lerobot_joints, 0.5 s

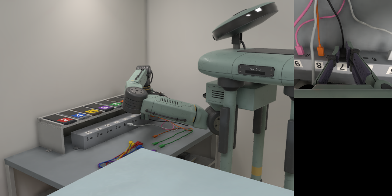R joints -48 103 78 103 -107 -94 -64, 711 -68 61, 2 -9 -100, -11 99 -9, 15. Torso joints 586. Base. Camera -461 1153 570, 67 -70 -23, -73 -69 -2
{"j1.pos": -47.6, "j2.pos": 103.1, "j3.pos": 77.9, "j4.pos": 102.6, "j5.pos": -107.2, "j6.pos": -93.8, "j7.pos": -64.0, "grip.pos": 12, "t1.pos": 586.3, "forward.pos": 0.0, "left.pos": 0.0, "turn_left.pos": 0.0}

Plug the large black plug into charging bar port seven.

{"j1.pos": -47.8, "j2.pos": 103.0, "j3.pos": 77.8, "j4.pos": 102.8, "j5.pos": -107.1, "j6.pos": -93.8, "j7.pos": -64.0, "grip.pos": 21, "t1.pos": 586.4, "forward.pos": 0.0, "left.pos": 0.0, "turn_left.pos": 0.0}
